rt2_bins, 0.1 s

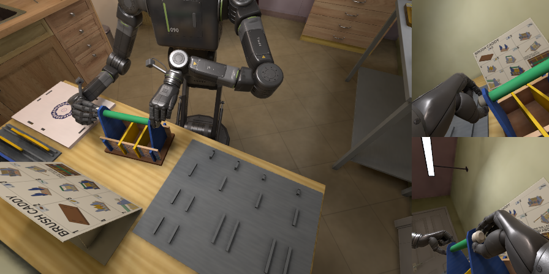R 460 -247 178, 10 99 3, 79 -10 61, 24, tips 15 26 125, 21 66 127, 4 65 126, -12 66 121, -27 70 110. L 476 -8 185, 41 -17 -90, -90 6 -42, 14, tips 15 -25 124, 15 -64 125, 7 -45 63, -10 -43 56, -22 -42 51. Base. Camera 868 255 720, -56 -12 -82, -19 98 -1

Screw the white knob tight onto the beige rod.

0 128 128 128 128 128 128 234 129 137 126 127 123 126 128 126 127 128 124 128 128 123 128 128 128 128 128 128 128 254 128 128 128 128 128 128 128 128 128 128 128 128 128 128 128 128 128 128
